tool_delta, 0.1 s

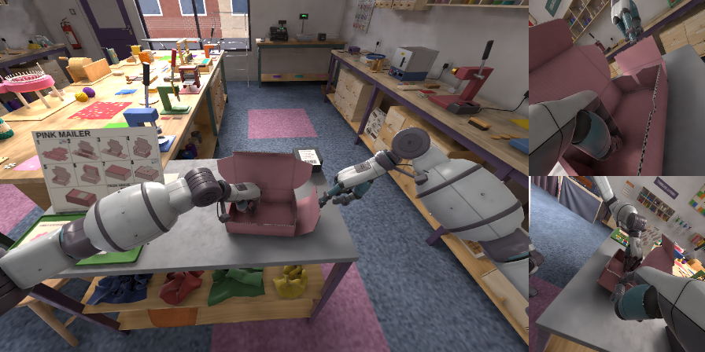R 262 501 431, -4 100 0, -100 -4 6, 0, tips 45 95 117, 40 136 149, 7 50 81. L -50 582 460, 6 99 13, -78 13 -61, 0, tips 19 -53 151, 25 -65 155, 9 -56 79. Base. Head 0 42. Camera 605, 0 67 75, 100 0 0

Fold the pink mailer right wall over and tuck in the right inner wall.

R496535489500501500500t500500500i500501500m500500500 L499501525500501500500t507472487i506533484m500500500 B500500500
